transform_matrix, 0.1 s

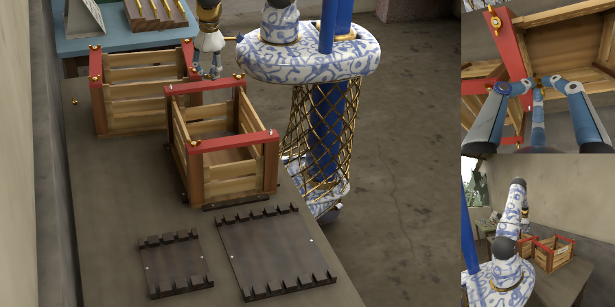R 404 348 1050, 0 1 -100, 65 76 1, 11, tips 0 -12 146, 13 8 146, -12 7 146. Base. Camera 775 1939 1953, -21 -78 -59, -96 26 0
matrix: -0.758 0.652 0.001 0.404 0.652 0.758 0.007 0.348 0.004 0.006 -1.000 1.050; gripper: 0.011; thumb: 0.000 -0.012 0.146; index: 0.013 0.008 0.146; middle: -0.012 0.007 0.146
base: 0.000 0.000 0.000

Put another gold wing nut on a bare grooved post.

matrix: -0.758 0.652 0.001 0.404 0.652 0.758 0.006 0.348 0.004 0.005 -1.000 1.049; gripper: 0.000; thumb: 0.000 -0.004 0.143; index: 0.001 0.001 0.140; middle: 0.000 0.003 0.140
base: -0.005 0.036 0.000
